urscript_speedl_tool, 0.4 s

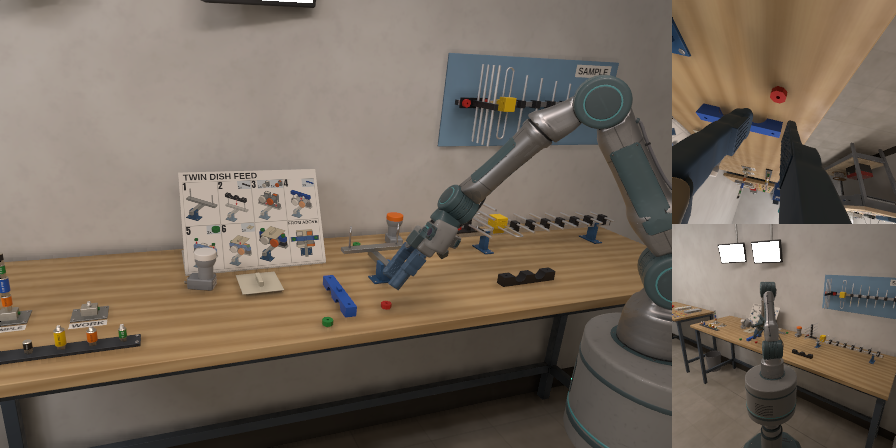R 178 546 1149, -56 82 -13, 24 1 -97, 40. Base. Camera 631, 2 33 94, 100 -5 0

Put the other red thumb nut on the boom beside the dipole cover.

speedl(in_tool([0.012, 0.004, 0.027, -0.03, 0.01, -0.04]), a=5)
rq_move(143)
set_base([0.000, 0.000, 0.000])
